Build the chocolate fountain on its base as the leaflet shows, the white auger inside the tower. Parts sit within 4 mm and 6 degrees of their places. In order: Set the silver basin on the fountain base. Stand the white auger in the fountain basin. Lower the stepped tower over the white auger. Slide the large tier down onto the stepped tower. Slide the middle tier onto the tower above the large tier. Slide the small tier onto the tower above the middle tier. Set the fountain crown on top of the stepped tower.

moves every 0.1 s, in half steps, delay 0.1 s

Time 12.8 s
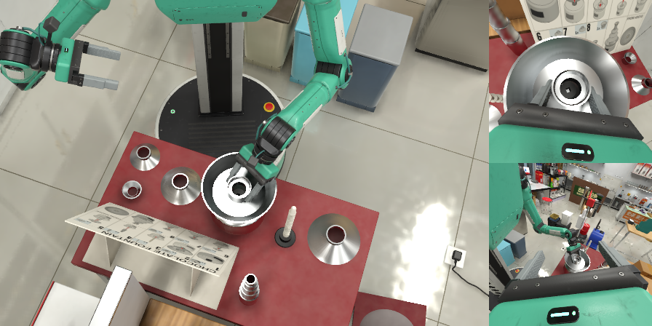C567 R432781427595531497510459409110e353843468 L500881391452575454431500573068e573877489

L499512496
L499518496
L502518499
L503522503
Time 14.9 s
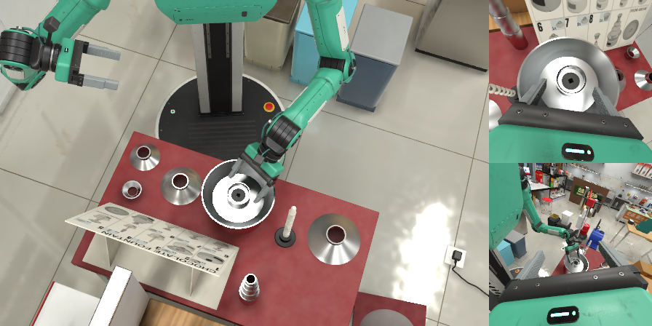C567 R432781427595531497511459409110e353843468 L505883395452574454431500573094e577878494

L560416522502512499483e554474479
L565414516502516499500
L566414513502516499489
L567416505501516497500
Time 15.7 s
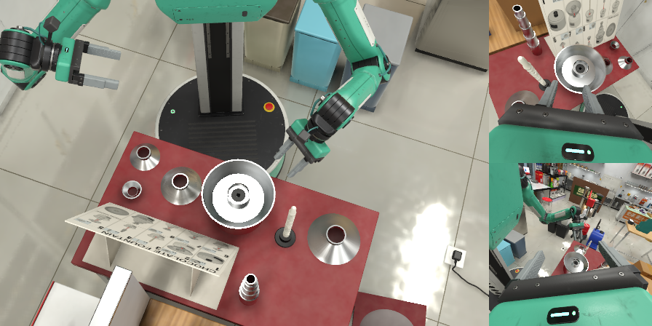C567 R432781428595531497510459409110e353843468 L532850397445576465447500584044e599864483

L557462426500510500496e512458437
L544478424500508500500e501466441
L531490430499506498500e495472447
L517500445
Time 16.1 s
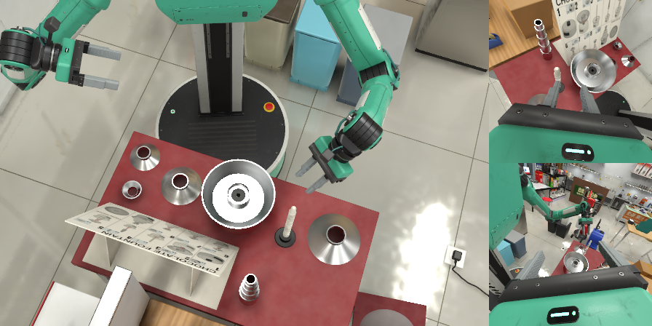C567 R432781427595531497510459409110e353843468 L542844381443576470453500588041e601856471

L508504461
L502504480
L500502494
L498502501
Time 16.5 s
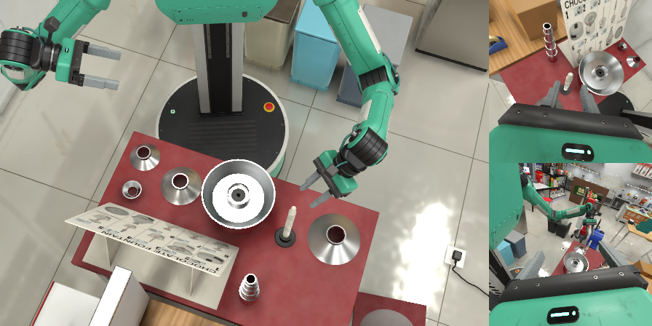C567 R432781427595531497511459409110e353843468 L544845373443577470454500589041e600853465

hold
hold
hold
L490516495
L478532486502500499500
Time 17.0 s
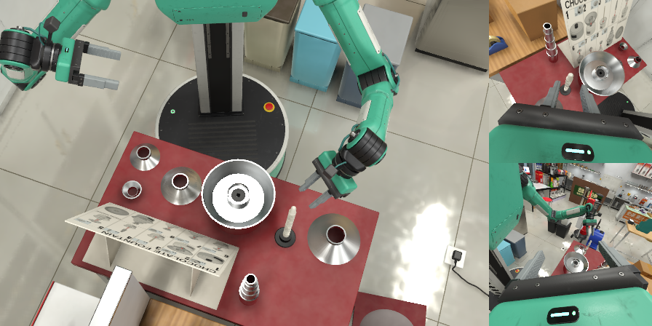C567 R432781427595531497511459409110e353843468 L543845373444577470453501588041e599854465

L469546483
L466546482
L471540489e472516497
L481524494
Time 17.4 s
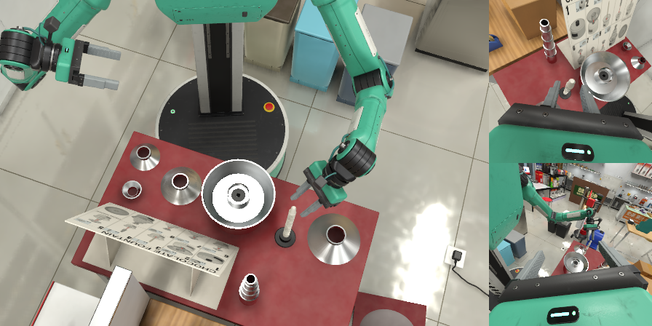C567 R432781427595531497511459409110e353843468 L538854370444577471453499589041e596855464

L490512497
L497504499
hold
hold
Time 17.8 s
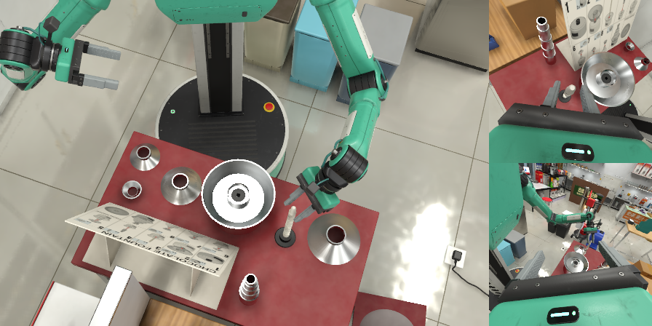C567 R432781427595531497511459409110e353843468 L535857368444577471453500588041e593857464

L501498502500498500460
hold
L501498504500500500500
hold
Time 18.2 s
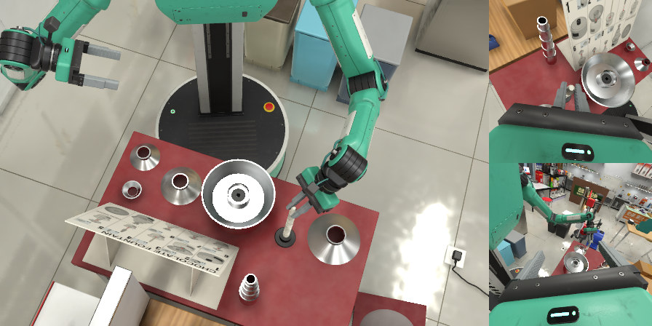C567 R432781427595531497511459409110e353843468 L535857368444577470453500588014e593857464

hold
hold
L501482502
L501460502
L501438502
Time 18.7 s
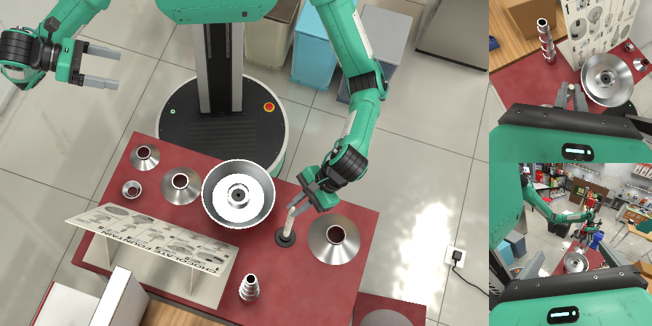C567 R432781427595531497511459409110e353843468 L535853368444577470453500588013e593856462

L499428504
L496412506e495470461
L491398505500498500500e488466453
L480394509500494500500e485464450
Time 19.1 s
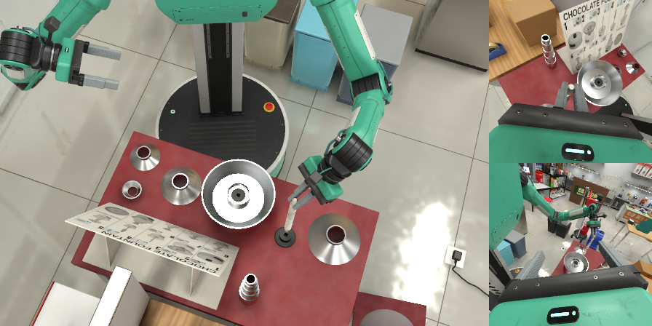C567 R432781427595531497511459409110e353843468 L534839369444577470453500588013e594851457

L467396515500490500500e488460451
L451406525498486501500e501454460
L440418535498482501500e502454463
L429442547500482500500e505460471
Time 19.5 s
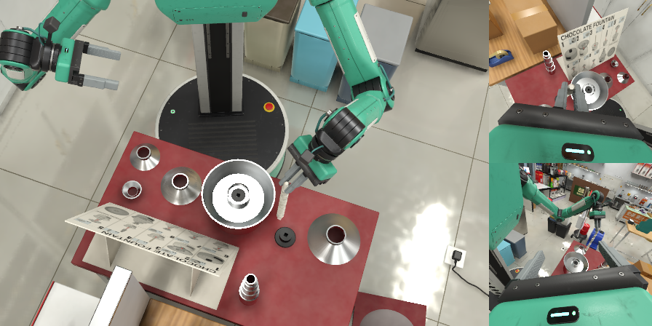C567 R432781427595531497511459409110e353843468 L526819372447577465445500584013e592843448

L420466557500484500500e489478474
L417494560500488500500
L417516560501492502500
L429532552501494502500
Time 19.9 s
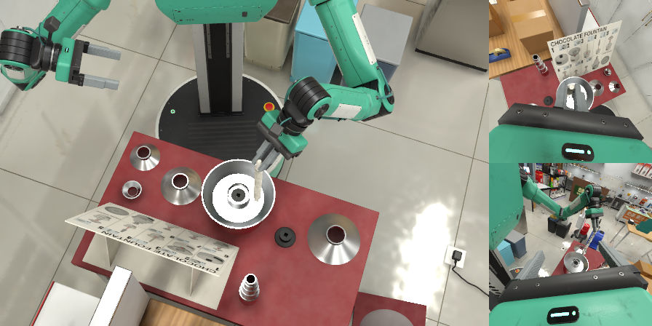C567 R432781427595531497511459409110e353843468 L507815385452578459436500577013e588839442

L447540541
L470542525500498500500
L491536511
L501522504
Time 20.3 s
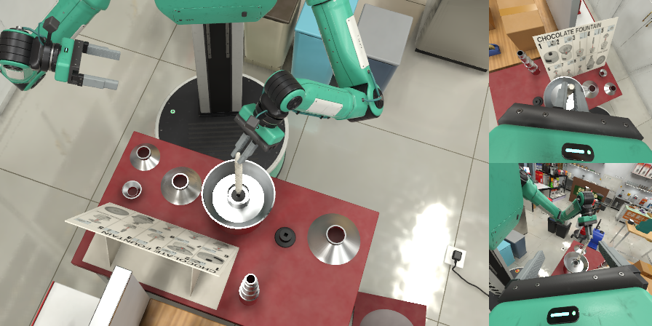C567 R432781427595531497511459409110e353843468 L499823390452578459434500575013e585845445

L505510502
hold
hold
L501498502
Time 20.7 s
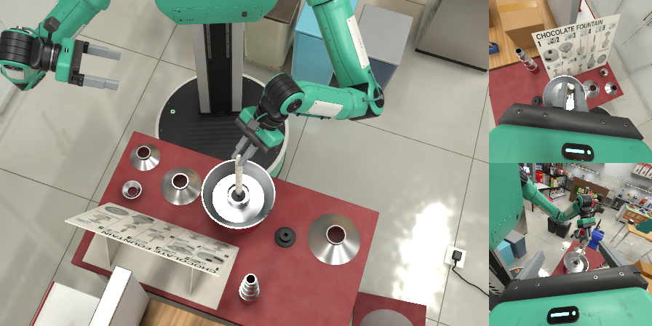C567 R432781427595531497510459409110e353843468 L499825390452578459434500575013e586846446

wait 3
L504502505499498503500
L505508509497496503500
L503514509
L502518506e499516515
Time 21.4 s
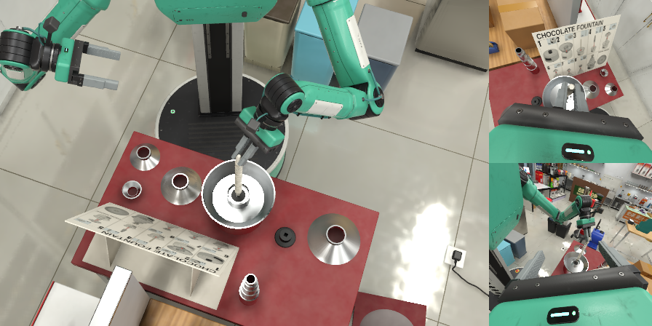C567 R432781427595531497511459409110e353843468 L500826391452577457433500575013e586847447

L503524501500498500500
L503528501
L501530502
L503524503
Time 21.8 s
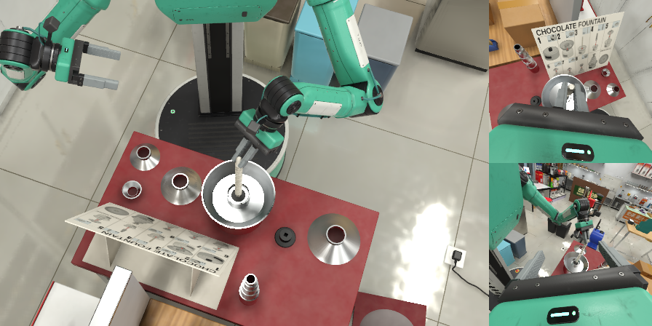C567 R432781427595531497511459409110e353843468 L500832391453576456432500574013e587851452

L503512503
hold
L501500502
hold
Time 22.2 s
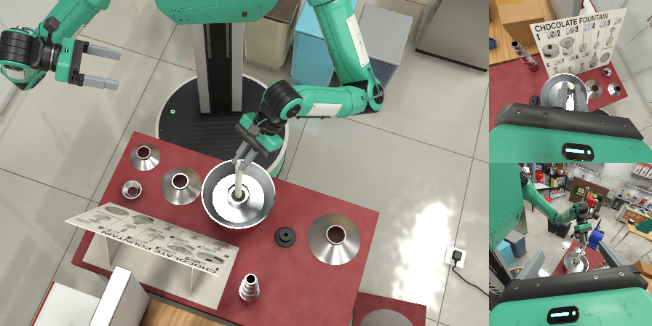C567 R432781427595531497511459409110e353843468 L500834391453576456432500574013e587852453

L501500502500500500527
hold
hold
hold
hold
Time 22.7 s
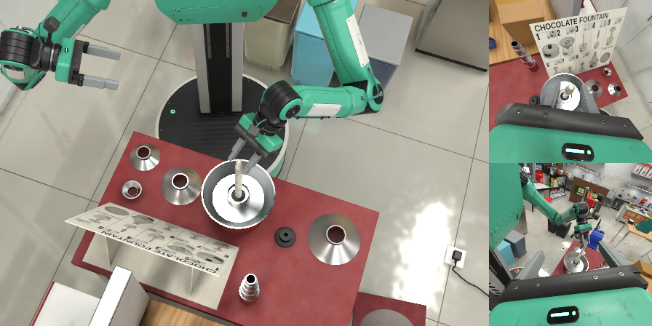C567 R432781427595531497511459409110e353843468 L500834391453577457432500574040e587852453

hold
L513480513
L526462521
L541444522
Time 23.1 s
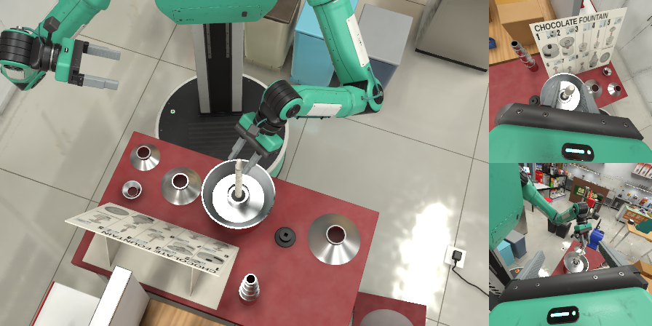C567 R432781427595531497510459409110e353843468 L500833392453577457432500574040e588851453

L551442514500498500504
L562452479500492500500e525476493
L566476439500488500500e520482495
L556502415498486501503
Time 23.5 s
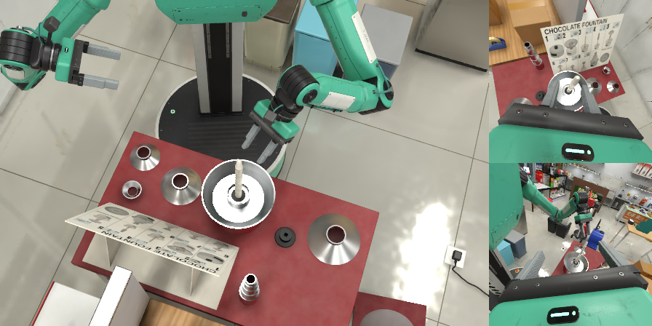C567 R432780428595531497510459409110e353843468 L512822391454576455430500571044e594845451

L542524407498486501506
L527540406498486501500
L513552409498486501500
L503562415498486501500
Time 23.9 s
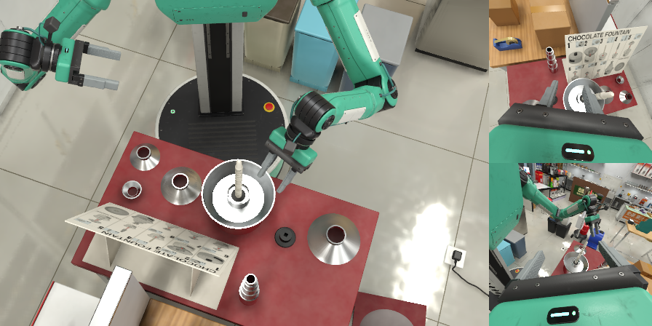C567 R432781427595531497510459409110e353843468 L520826373458576451424500565050e595844450

L496566419498486501505e461518492
L488570422498486501500
L481574426498484501505
L477578427496482499500
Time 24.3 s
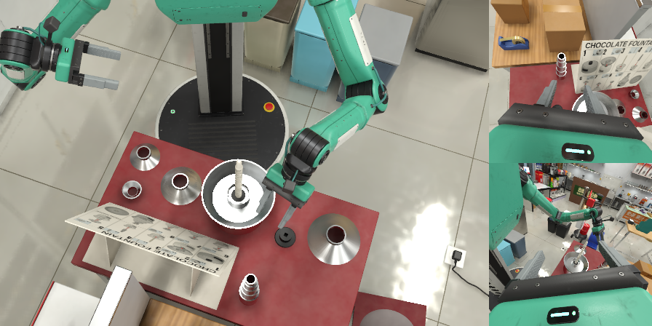C567 R432781427595531497510459409110e353843468 L519840355462576447418499557055e588847449

L477578432496482499500
L479570439498482501500
L483558449498486501500
L485542461498492501500
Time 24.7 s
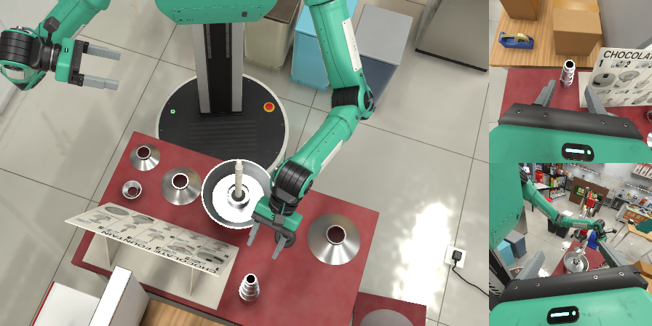C567 R432781427595531497510459409110e353843468 L514857339470575441411500545060e576850445

L488530477498496501503
L494516489
L497506497
L500500500
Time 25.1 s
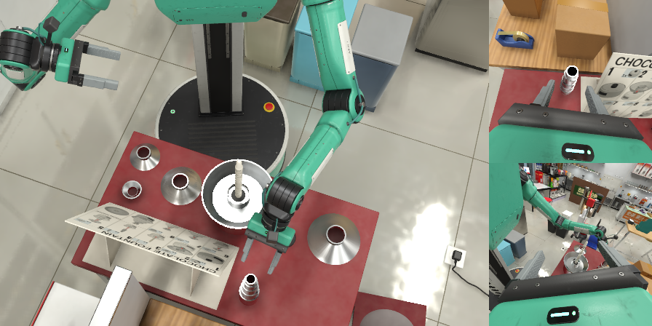C567 R432781427595531497510459409110e353843468 L512863334471575440410500543063e573850444

hold
hold
hold
L496514489500502500500
L489530474
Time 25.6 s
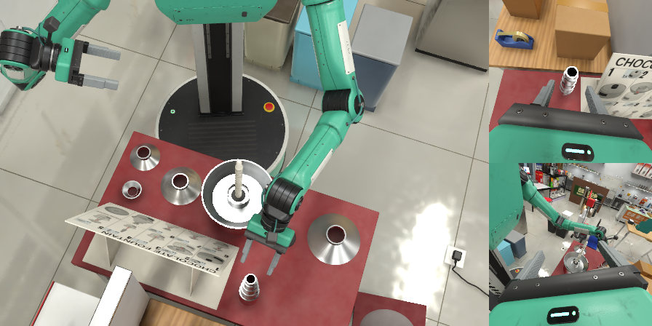C567 R432781427595531497510459409110e353843468 L512863333471574440410500543063e572850444

L484540465
L483542463
L488536472
L492524484
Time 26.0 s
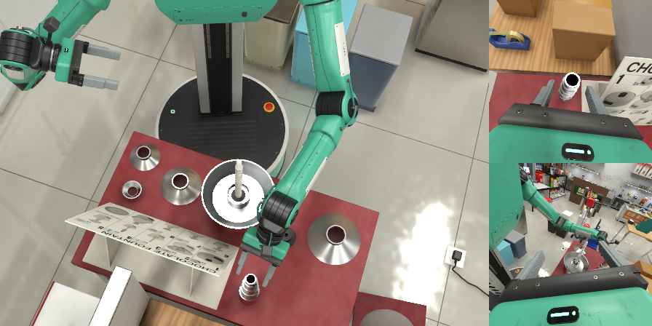C567 R432781427595531497510459409110e353843468 L509871326471575440410500544063e567848441

L497510492
L499502498
hold
hold
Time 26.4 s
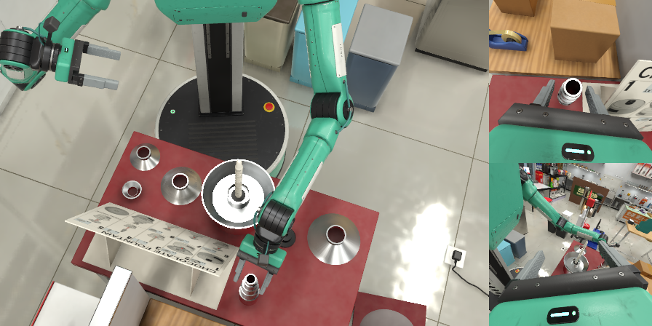C567 R432781427595531497511459409110e353843468 L507875324471575440410500544063e565848440

L501498502500500500460
hold
hold
hold
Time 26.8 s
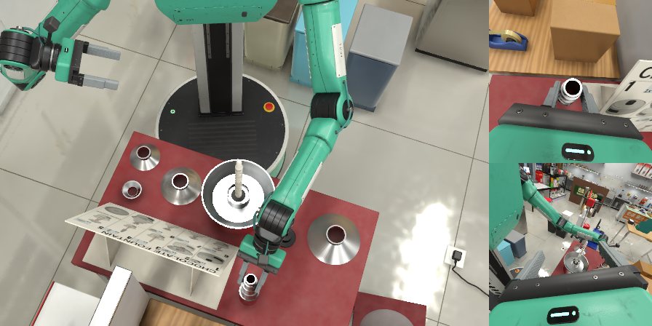C567 R432781427595531497510459409110e353843468 L507875323471575440410500544035e565848440

hold
hold
L504476505e496496495
L506452511500502500500e502494495
L507422525498508501500
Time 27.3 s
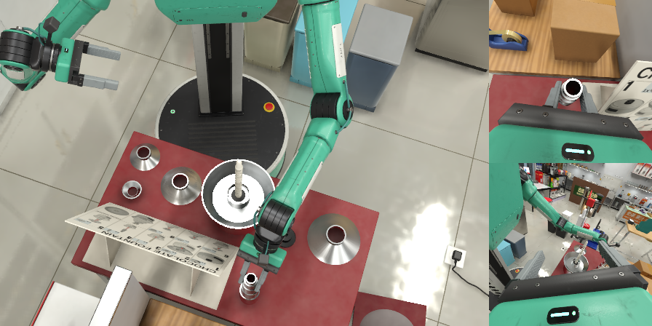C567 R432781427595531497511459409110e353843468 L507871324471575441410500544036e565847440

L510406543498512501500
L516400554498518501500
L520402559500522500500
L523406560500526500500
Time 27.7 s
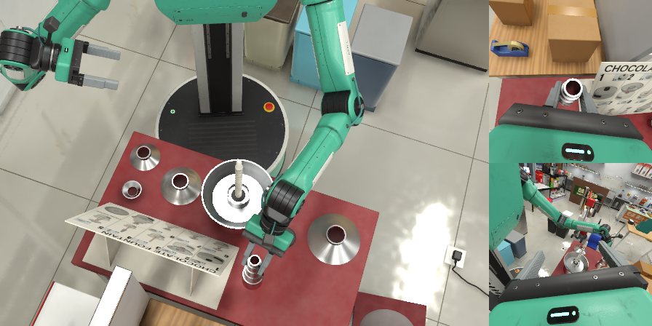C567 R432781427595531497511459409110e353843468 L510854333465575444415500553036e572846440

L524408564498528501500
L527410567499526503500e542484507
L528412569501524502500
L526412571500522500500
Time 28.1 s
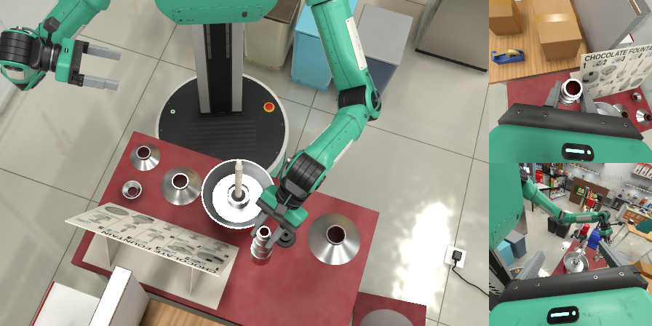C567 R432781427595531497511459409110e353843468 L515834348454575452427499569036e584841441

L526414569498518501500
L526414571498514501500
L526412571498512501500
L525412572500512500500e524474496
